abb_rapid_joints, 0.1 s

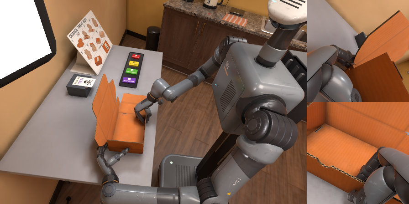R joints 0 33 -43 123 14 -67 56, 423 -57 23, -19 31 -93, 98 9 -17, 0, tips 17 27 122, 23 40 121, 6 41 120, -12 45 119. L joints 11 23 -1 76 108 -75 10, 528 141 82, -34 -94 4, -92 34 20, 96, tips 16 14 122, 29 -107 123, 6 -108 124, -18 -107 121. Torso joints 713. Base. Camera 417 525 804, -4 -69 -73, -99 -7 12
T_ROB_R: MoveAbsJ [0.1,33.3,-43.0,122.9,14.1,-67.2,55.6], vmax, fine, tool0;
T_ROB_R: g_MoveTo 0.0;
T_ROB_R: Set_thumb [17.2,27.3,122.4];
T_ROB_R: Set_index [22.9,39.9,120.6];
T_ROB_R: Set_middle [5.6,40.8,119.7];
T_ROB_R: Set_ring [-12.4,45.2,118.7];
T_ROB_L: MoveAbsJ [11.4,23.3,-0.9,76.0,108.4,-74.6,9.8], vmax, fine, tool0;
T_ROB_L: g_MoveTo 96.0;
T_ROB_L: Set_thumb [16.4,13.5,121.5];
T_ROB_L: Set_index [29.1,-106.6,123.1];
T_ROB_L: Set_middle [5.6,-107.8,124.4];
T_ROB_L: Set_ring [-18.0,-107.1,120.6];
Set_torso [713.2];
Set_base [0.0,0.0,0.0];

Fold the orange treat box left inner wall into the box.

T_ROB_R: MoveAbsJ [-0.4,32.9,-44.0,120.6,13.3,-65.7,55.4], vmax, fine, tool0;
T_ROB_R: Set_thumb [20.8,60.3,109.1];
T_ROB_R: Set_index [22.0,27.4,113.5];
T_ROB_R: Set_middle [5.6,37.9,118.5];
T_ROB_R: Set_ring [-12.6,44.3,118.2];
T_ROB_L: MoveAbsJ [9.6,23.6,-1.6,78.8,107.4,-72.8,13.2], vmax, fine, tool0;
T_ROB_L: Set_thumb [17.4,13.5,121.5];
T_ROB_L: Set_index [29.3,-105.9,123.4];
T_ROB_L: Set_middle [5.6,-107.5,124.4];
T_ROB_L: Set_ring [-18.1,-107.4,120.8];
Set_torso [711.9];
Set_base [-0.1,0.0,0.0];
